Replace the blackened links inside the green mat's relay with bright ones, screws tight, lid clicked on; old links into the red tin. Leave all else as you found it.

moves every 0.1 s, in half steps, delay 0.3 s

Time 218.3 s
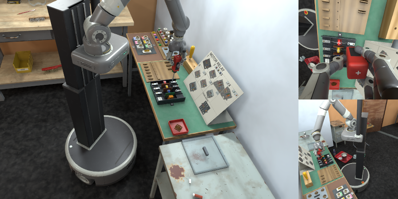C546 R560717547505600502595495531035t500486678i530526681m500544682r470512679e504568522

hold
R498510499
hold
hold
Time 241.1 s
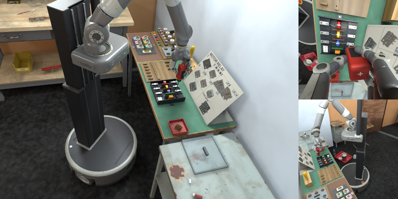C546 R565718525510600502594490532035t500487677i530525681m500546682r470530682e505567509

R499510502
hold
Ri500498500
hold
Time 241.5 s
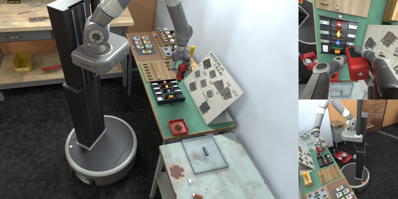C546 R565718525510600502594490533035t500487677i530524681m500546682r470530682e505567509

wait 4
R498508499
hold
R498510499
hold
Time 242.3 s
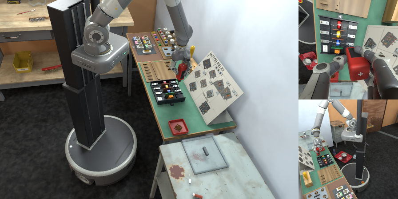C546 R565718525510600502594490533035t500488677i530525682m500546682r470530682e505567509

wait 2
R499500497499494502500
R499486497499486502500
R500452500
R504420509
R524434544501504498500
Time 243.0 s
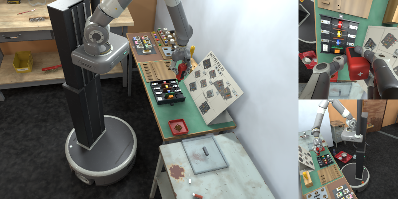C546 R565717525509600502592491539036t500487677i530525682m500546682r470530682e505566508

R552464583501508498500
R567488606500510500500
R568496612500510500500
R565496610501510498500
